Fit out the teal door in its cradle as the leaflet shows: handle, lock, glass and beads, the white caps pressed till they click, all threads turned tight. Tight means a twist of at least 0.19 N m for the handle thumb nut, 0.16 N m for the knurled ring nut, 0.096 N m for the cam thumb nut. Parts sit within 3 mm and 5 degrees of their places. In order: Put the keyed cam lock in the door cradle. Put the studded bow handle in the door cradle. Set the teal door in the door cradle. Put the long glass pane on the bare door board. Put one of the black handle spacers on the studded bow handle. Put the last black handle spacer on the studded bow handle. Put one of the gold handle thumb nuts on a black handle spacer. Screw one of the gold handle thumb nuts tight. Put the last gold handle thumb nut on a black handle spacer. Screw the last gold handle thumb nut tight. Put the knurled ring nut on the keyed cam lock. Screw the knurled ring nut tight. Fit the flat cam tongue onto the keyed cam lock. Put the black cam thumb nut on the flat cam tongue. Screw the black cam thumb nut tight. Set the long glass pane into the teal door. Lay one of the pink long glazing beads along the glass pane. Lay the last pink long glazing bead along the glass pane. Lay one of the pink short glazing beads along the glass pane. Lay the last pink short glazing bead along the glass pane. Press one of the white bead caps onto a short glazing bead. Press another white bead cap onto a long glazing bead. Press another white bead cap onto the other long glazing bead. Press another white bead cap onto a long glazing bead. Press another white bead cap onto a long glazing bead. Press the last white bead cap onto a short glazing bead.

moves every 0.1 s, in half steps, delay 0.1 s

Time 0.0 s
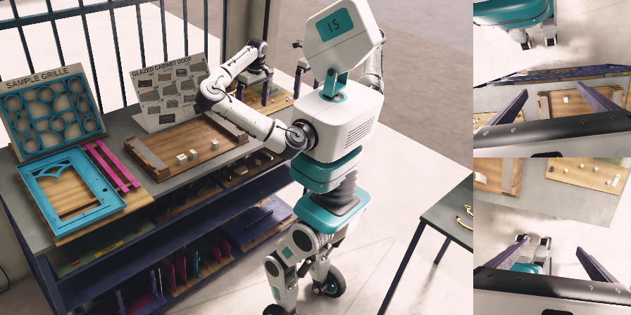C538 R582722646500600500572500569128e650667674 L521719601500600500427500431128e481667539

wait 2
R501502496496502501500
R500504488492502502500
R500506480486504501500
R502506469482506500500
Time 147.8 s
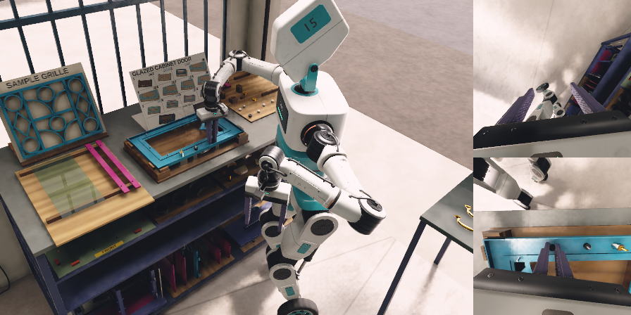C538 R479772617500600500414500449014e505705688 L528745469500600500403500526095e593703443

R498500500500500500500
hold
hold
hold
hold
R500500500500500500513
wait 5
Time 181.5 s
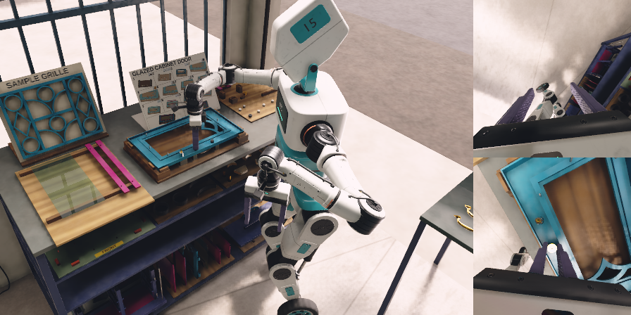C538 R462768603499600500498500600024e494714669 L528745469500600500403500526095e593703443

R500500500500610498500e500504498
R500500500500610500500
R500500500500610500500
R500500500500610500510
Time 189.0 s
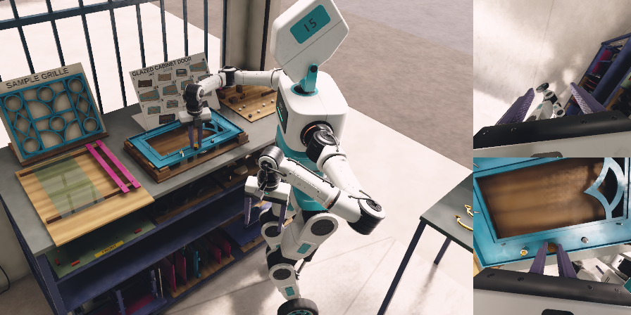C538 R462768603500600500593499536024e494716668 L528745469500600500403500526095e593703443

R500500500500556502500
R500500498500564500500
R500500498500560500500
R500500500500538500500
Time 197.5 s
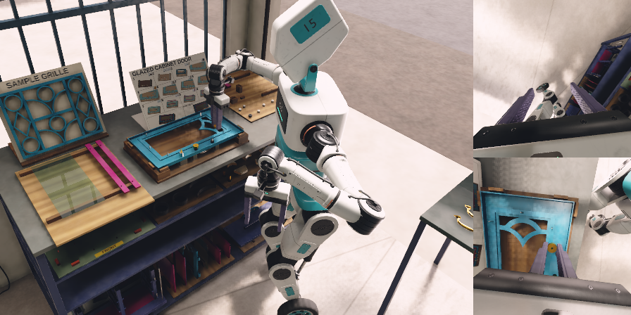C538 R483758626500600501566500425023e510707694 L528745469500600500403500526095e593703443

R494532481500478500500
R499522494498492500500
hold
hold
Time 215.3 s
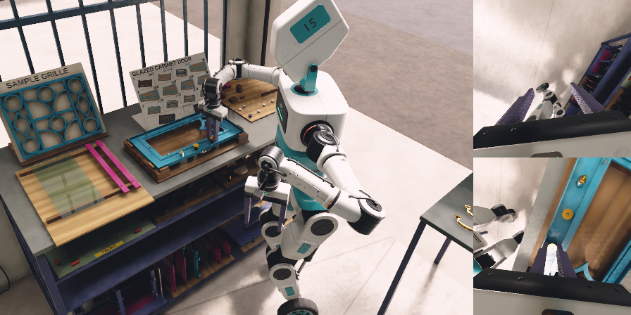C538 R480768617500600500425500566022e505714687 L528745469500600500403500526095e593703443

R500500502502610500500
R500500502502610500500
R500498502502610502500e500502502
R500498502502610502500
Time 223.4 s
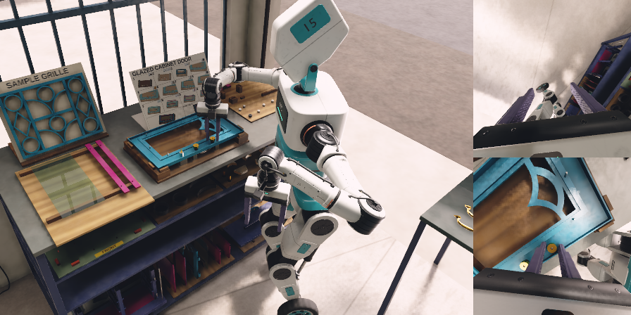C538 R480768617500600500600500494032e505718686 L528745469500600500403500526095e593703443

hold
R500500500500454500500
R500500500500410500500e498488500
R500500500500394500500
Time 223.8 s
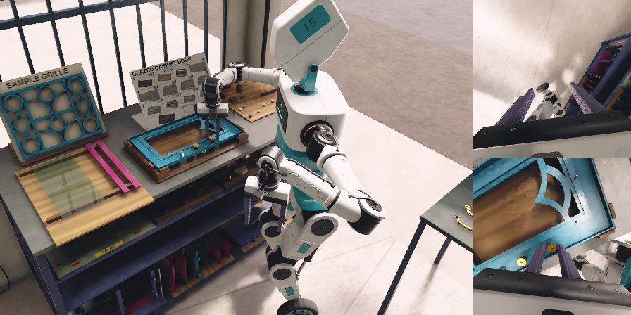C538 R480768617500600500598500518032e505718686 L528745469500600500403500526095e593703443

R500500500500394500500
R500500500500392498500
R500500500500392498500
R500500500500394500500
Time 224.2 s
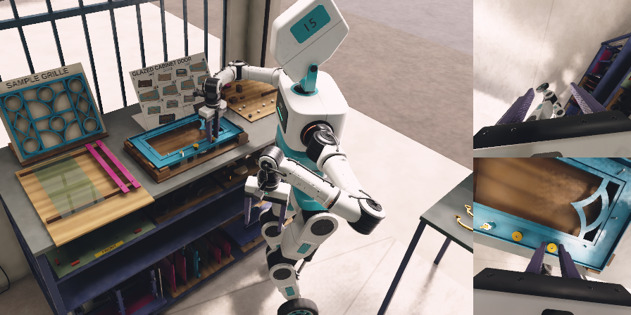C538 R480768617500600500555500583032e505717686 L528745469500600500403500526095e593703443

R500500500500394500500
R498500500500392500500e498490498
R498500500500392500500
R500500500500392500500
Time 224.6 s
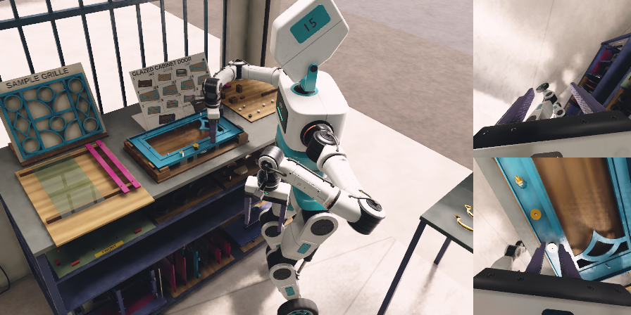C538 R479768617500600500478500597032e505716686 L528745469500600500403500526095e593703443

R502500500500392500500
R500500500500394500500
R500500500500394498500
R500500500500392498500e498490500
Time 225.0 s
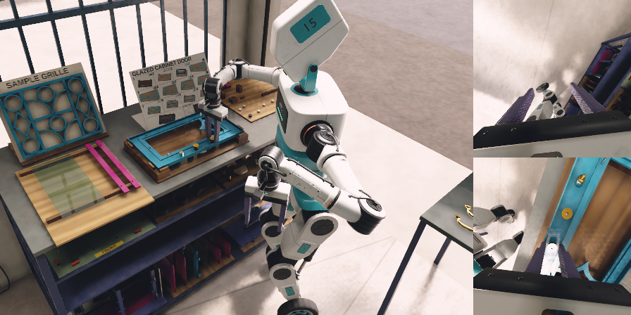C538 R480768617500600500414500551032e505715687 L528745469500600500403500526095e593703443

R500500500500392500500
R500500500500394500500
R500500500500394500500
R500500500500392500500
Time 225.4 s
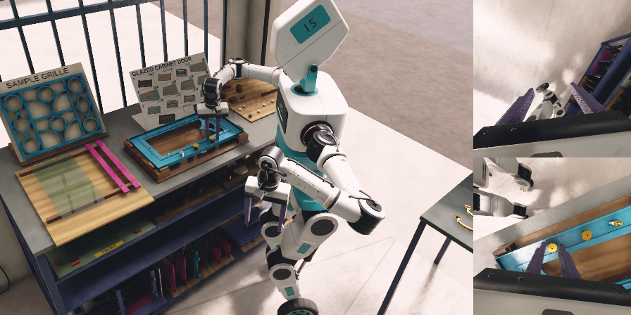C538 R480768617501600501404501473032e505714687 L528745469500600500403500526095e593703443

R500498500500392500500
R500498500498392500500e500490500
R500500500498392500500
R500502500500394500500
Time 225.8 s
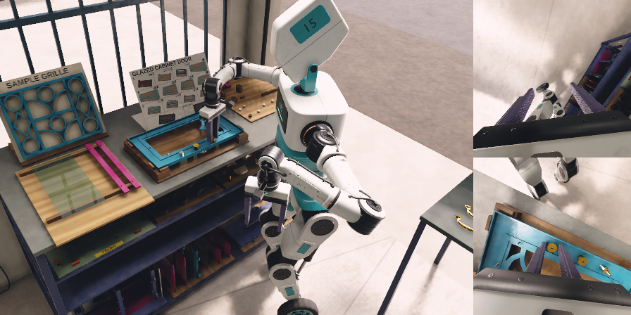C538 R480768617500600500454500411032e504713687 L528745469500600500403500526095e593703443

R500502500500394500486
R500500500500392498500
R500500500500400498500
R500500500500438500500
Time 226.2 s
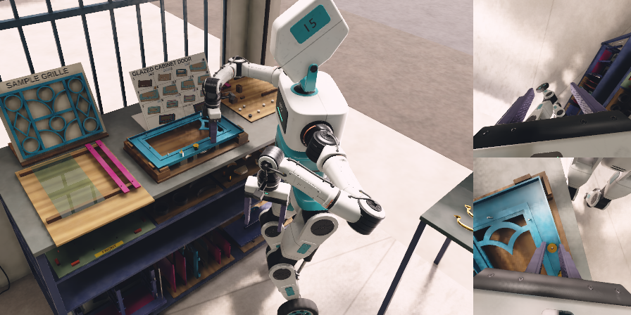C538 R480768617500600500532500405032e505712687 L528745469500600500403500526095e593703443

R500500500500486500500
R500500500500542500500e500494502
R500500500500586502500
R500500500500606502494
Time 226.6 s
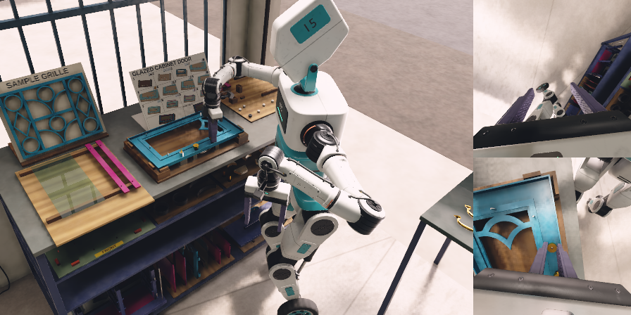C538 R480768617500600500527500404024e504712687 L528745469500600500403500526095e593703443

R500500500500608500500
R500500500500608500500
R500500500500608500500
R500500502500608500500
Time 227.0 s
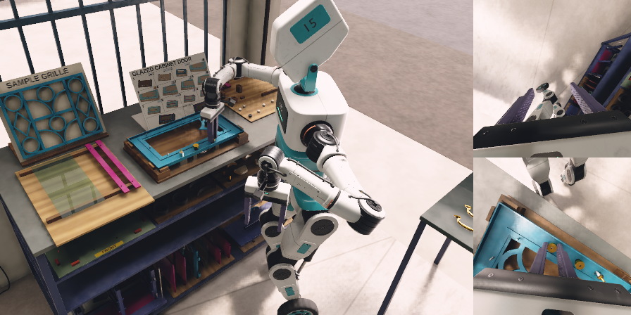C538 R480768617500600500449500414024e505713687 L528745469500600500403500526095e593703443

R500500502502608500500e500498502
R500498502502608500500
R500498502502608500500
R500498502502608500500
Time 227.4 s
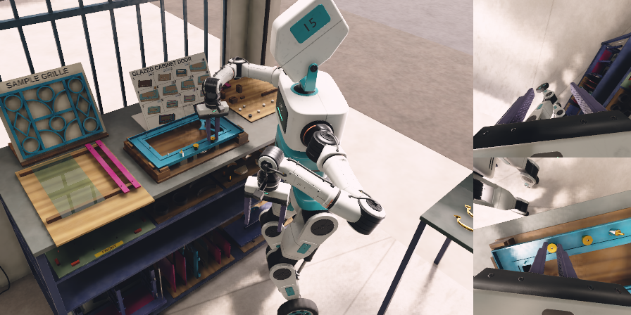C538 R480768617500600500402500479023e505713687 L528745469500600500403500526095e593703443

R500498502502608500500
R500498502500608500500
R500498498500608502500
R500498498500608502500e497496496
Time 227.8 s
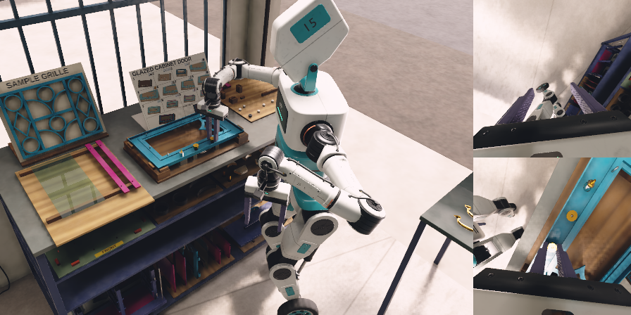C538 R480768617500600500417500556022e505715687 L528745469500600500403500526095e593703443

R500498500500608502500
R498498500500608502500
R498498500500608500500
R498498500500610500500
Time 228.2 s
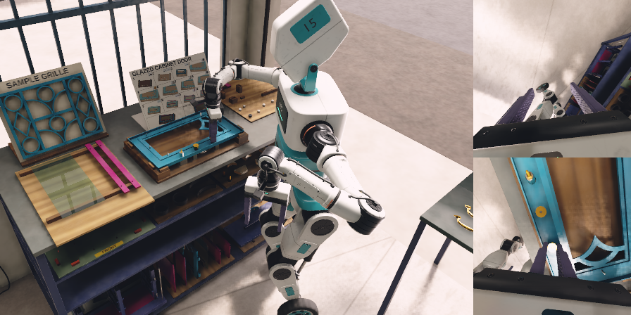C538 R480768617500600500484500599022e505715686 L528745469500600500403500526095e593703443

R498498500500610502500
R498498500502610502500
R498498502500602500500e500498500
R500500502500566500500
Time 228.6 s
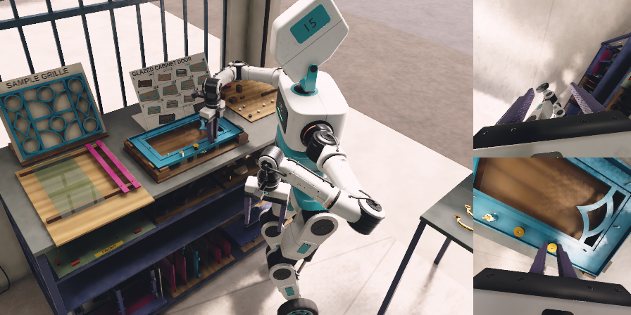C538 R480768617500600501560499580024e505717686 L528745469500600500403500526095e593703443

hold
R502500500
R502500500500502500493
R502500500500502500504
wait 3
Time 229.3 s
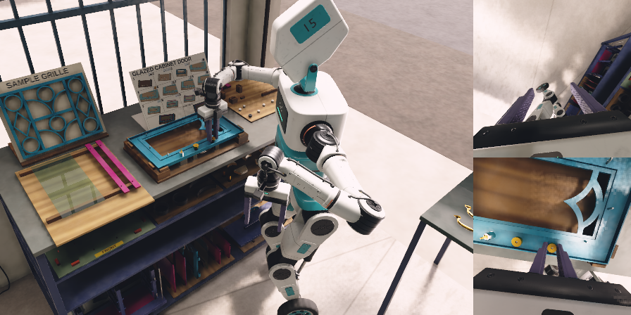C538 R480768617500600500575500566024e505716686 L528745469500600500403500526095e593703443

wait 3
R502500500500528500500
R502500500500554500500
R500500500500540500500
R500500502500514500500
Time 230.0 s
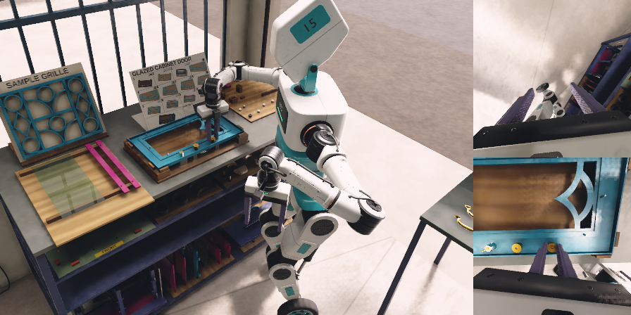C538 R480768617500600500588500547024e505717686 L528745469500600500403500526095e593703443

hold
hold
hold
R500500502500526500500
R500500502500554500500
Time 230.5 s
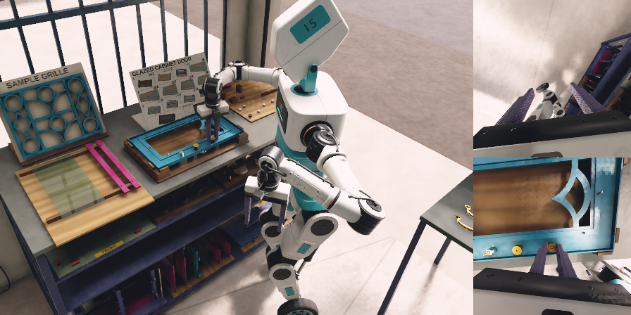C538 R480768617500600500590500543023e505717686 L528745469500600500403500526095e593703443

R500500500500564500500
R502500500500562500500
R500500500500540500500
hold
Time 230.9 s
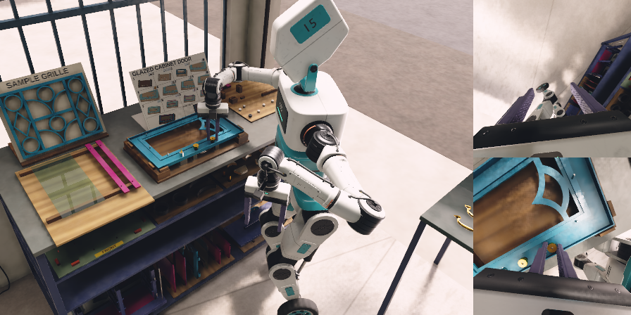C538 R480768617500600500600500501024e505718686 L528745469500600500403500526095e593703443

hold
R500500500500502500512
hold
hold
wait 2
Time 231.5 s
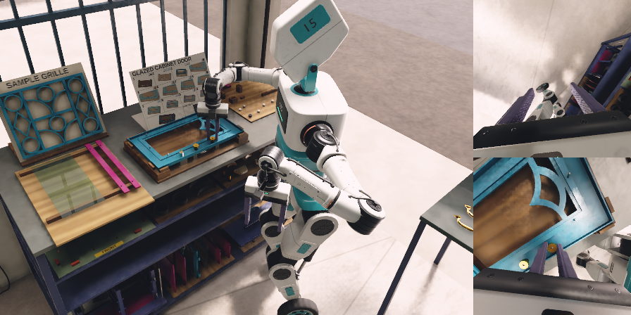C538 R480768617500600500600500498024e505718686 L528745469500600500403500526095e593703443

hold
R500496500e498490498
R501476506502500500500e497466507
R503452516e498440511
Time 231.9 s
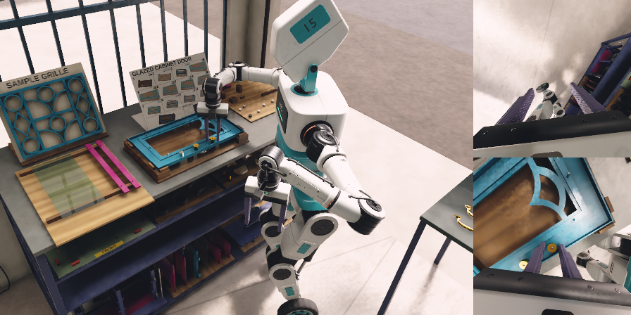C538 R480767617500600500600500498036e505717686 L528745469500600500403500526095e593703443

R507428533504504499503e509428525
R513418555506506499500e520436529
R518434582508506498500
R523462606508506498500
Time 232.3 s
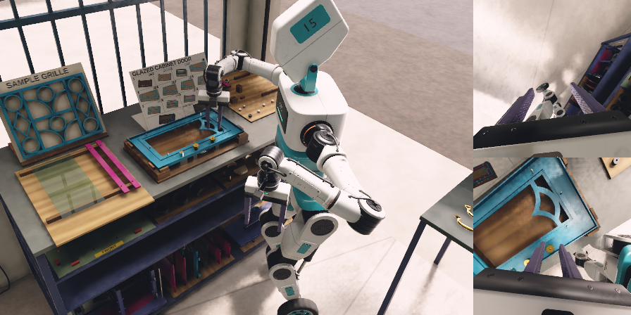C538 R481753625500600504600500495036e507704691 L528745469500600500403500526095e593703443

R527484617510506498500
R528494621510506498500
R527500623510506498500
R527500623510506498500
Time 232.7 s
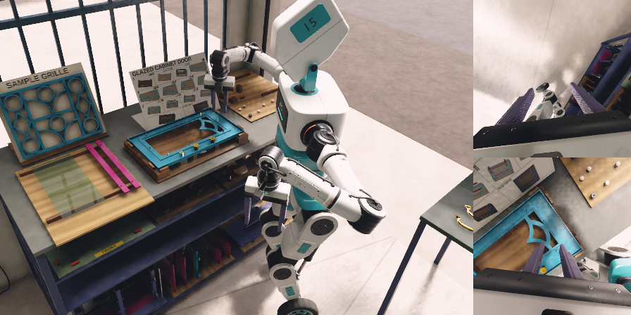C538 R487748649501600510600500491039e523701705 L528745469500600500403500526095e594703443

R527500623510506498500
R523500624510506498500
R519498625510506498500
R515498624508506498500
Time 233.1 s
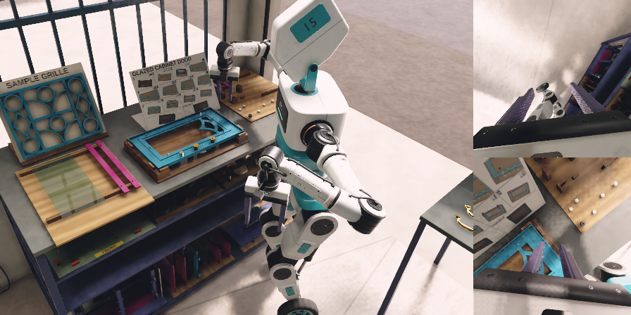C538 R492748676502599516599500486039e545701714 L528745469500600500403500526095e594703443

R511500624508506498500
R507500625510506498500e548500507
R500498624510506498500e533502504
R496498625510506500500e521502502
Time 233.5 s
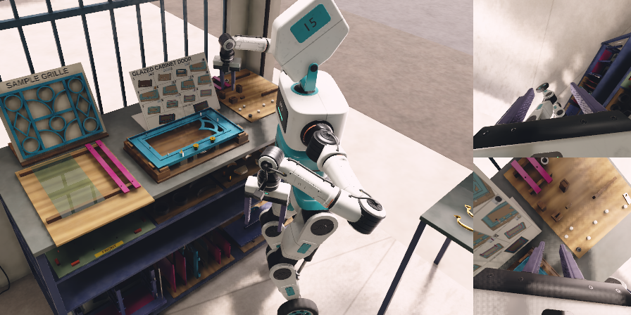C538 R495748703505598521598499482039e560699716 L528745469500600500403500526095e594703443

R495500626510506500500
R495500626510506498500
R495498626512506498500
R492498624512506500500
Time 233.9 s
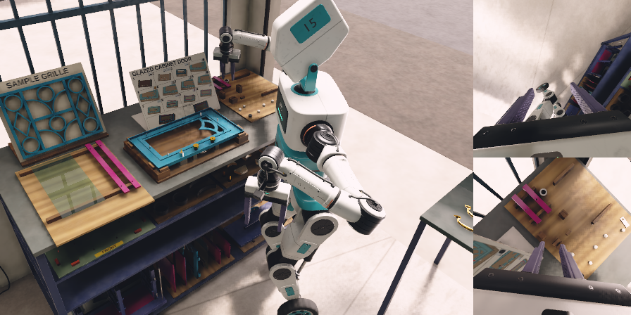C538 R494748731507596526597499477039e563699716 L528745469500600500403500526095e593703443

R492500624510506500500
R492504624510506500500
R491522620512504498500
R494544611512504498500
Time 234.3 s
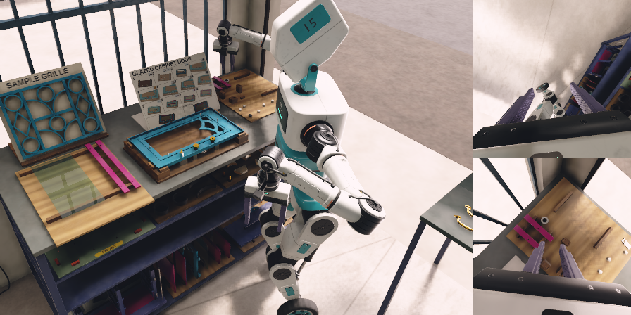C538 R494748758510595531596499472039e557700716 L528745469500600500403500526095e593703443

R493566597512506500500
R493578579510506500500
R494576552508504500500
R494568530
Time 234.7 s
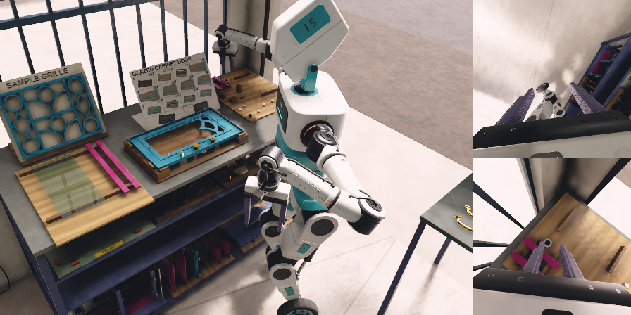C538 R493761779513592536595499468039e547703714 L528745469500600500403500526095e593703443

R494556511504500501500
R495544503
R498524498
R500508498500500500500
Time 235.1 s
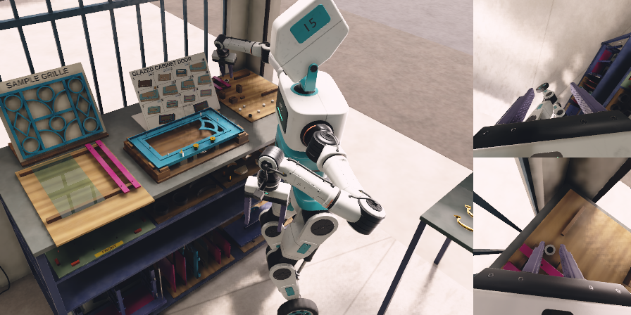C538 R493773783514591539594500467039e544705713 L528745469500600500403500526095e593703443

R500500500
hold
hold
hold
